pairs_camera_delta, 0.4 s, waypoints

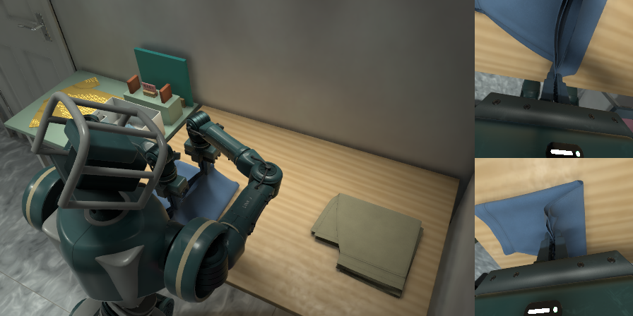R -110 42 1461, 5 72 70, 88 30 -37, 7. L -195 147 1351, 12 75 66, 87 24 -42, 4. Base. Camera 1958, -6 -72 -69

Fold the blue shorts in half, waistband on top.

R: position x=-28 y=+12 z=+32 rotation rx=+0.1 ry=+0.0 rz=+0.0 grip=-3 | L: position x=-31 y=+12 z=+34 rotation rx=-0.2 ry=+0.1 rz=+0.0 grip=-4
